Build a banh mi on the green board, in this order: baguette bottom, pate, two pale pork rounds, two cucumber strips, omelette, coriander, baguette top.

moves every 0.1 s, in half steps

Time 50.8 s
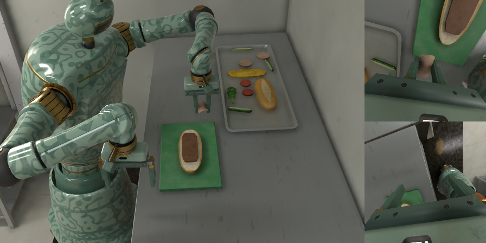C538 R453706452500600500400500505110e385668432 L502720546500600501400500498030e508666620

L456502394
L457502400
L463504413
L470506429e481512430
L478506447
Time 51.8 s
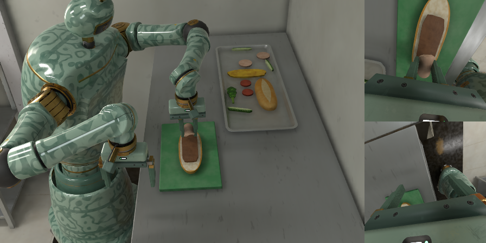C538 R453706452500600500400500505110e385668432 L491722519500600501400500497030e502667591

hold
hold
L501500503
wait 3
L497510501497502501500
L497520501
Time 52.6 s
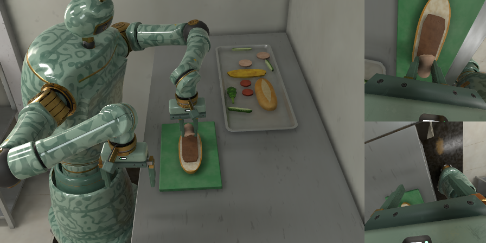C538 R453706452500600500400500505110e385668432 L492723520500600500400500498030e503668592

L497522501
L497518501
L497512501
L499506502500500500533
hold
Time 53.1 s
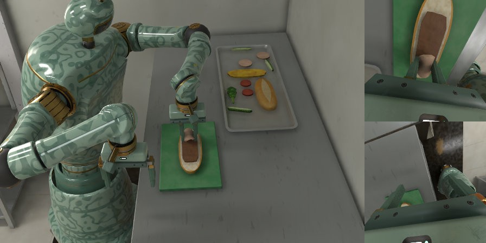C538 R453706452500600500400500505110e385668432 L491727520500600499400500498031e503671592

hold
hold
hold
hold
hold
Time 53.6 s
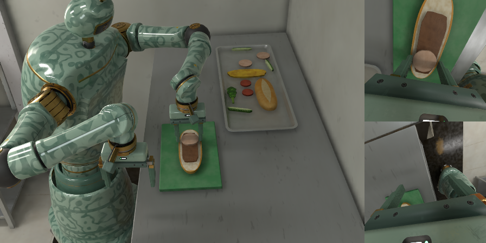C538 R453706452500600500400500505110e385668432 L491727520500600499400500498063e503671592

L501480503
L504462509
L515456537
L530464567501500498517
L542476590
